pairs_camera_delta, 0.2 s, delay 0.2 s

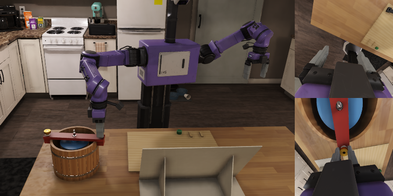R -198 145 1188, -2 91 42, -6 -42 91, 25. L 548 -114 1437, -3 91 41, -94 11 -32, 94. Base. Camera 1695, 3 -91 -41

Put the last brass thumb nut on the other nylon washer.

R: position x=+0 y=+2 z=+0 rotation rx=-1.4 ry=+55.1 rz=+25.2 grip=-5 | L: position x=+0 y=+0 z=-1 | base forward=+0 left=+0 turn_left=+0.0
